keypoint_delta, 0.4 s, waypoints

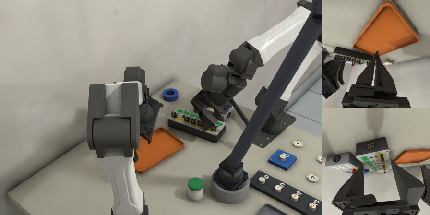R 112 794 1000, -50 80 34, -56 0 -83, 75. L -82 780 917, 23 83 51, -92 1 38, 5. Camera 846, -3 59 81, 100 6 0

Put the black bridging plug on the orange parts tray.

R499450530502500500502500500 L498530502505500498495500502
